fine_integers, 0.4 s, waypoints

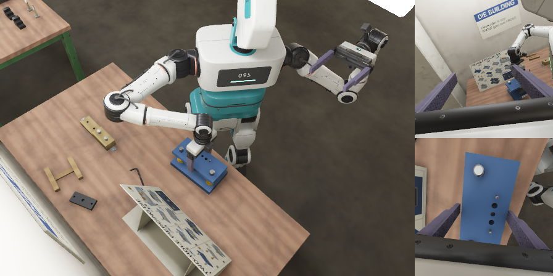R 334 -185 98, 0 0 -100, -66 75 -1, 108. L 282 251 490, 51 -85 -15, -85 -47 -22, 128. Base. Camera 964 -344 1283, -52 15 -84, 16 98 7
33444,-18509,9771,-11098,29362,-82,10794,28242,25112,49021,16658,-12089,16271,12800,0,0,0

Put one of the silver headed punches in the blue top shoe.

33230,-19701,13739,-9603,29969,-23,10793,28198,25115,49092,16656,-12092,16273,12800,-3,-4,2
